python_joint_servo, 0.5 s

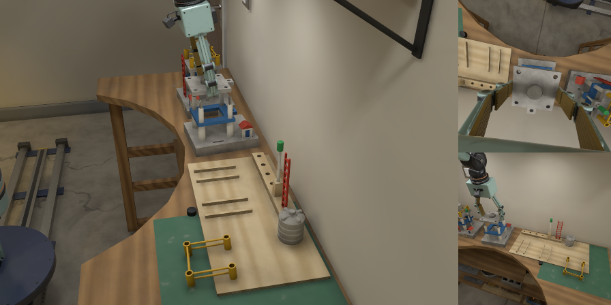R joints 11 31 97 3 44 -18, 841 -145 204, 16 1 -99, -8 100 0, 115. Torso joints 24. Camera 662 -1455 772, 16 84 -53, 98 -19 -1
arm.servo_j([0.193, 0.536, 1.685, 0.055, 0.768, -0.311])
arm.gripper.move(0.115)
torso.move(0.024)

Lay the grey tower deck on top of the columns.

arm.servo_j([0.194, 0.556, 1.683, 0.079, 0.737, -0.358])
arm.gripper.move(0.104)
